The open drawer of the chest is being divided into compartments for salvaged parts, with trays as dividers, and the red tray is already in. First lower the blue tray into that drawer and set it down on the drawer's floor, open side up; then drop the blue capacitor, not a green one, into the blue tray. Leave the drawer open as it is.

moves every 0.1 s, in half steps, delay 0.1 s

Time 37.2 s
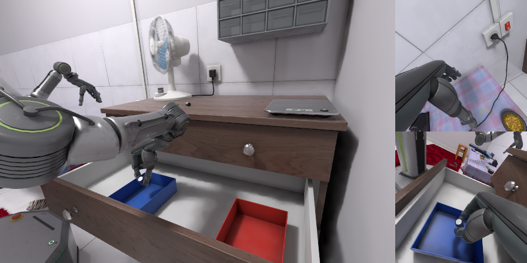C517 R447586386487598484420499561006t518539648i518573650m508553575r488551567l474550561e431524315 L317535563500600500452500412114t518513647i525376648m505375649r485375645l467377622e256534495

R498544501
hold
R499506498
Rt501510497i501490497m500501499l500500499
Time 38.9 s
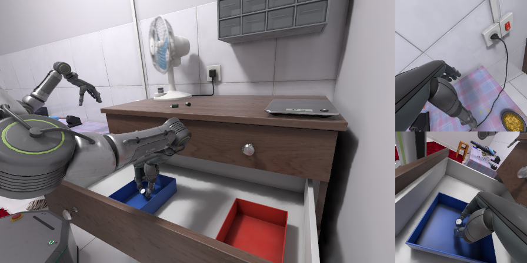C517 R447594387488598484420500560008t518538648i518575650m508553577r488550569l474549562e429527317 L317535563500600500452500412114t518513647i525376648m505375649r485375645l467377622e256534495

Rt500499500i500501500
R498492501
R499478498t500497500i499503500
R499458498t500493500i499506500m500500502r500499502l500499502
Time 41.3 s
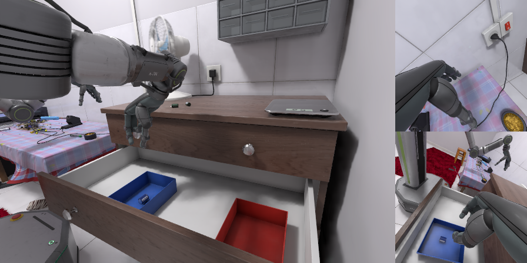C517 R447548387488598484420500561024t517526648i518586650m508551588r488548578l475547571e446489306 L317535563500600500452500412114t518513647i525376648m505375649r485375645l467377622e256534495

done
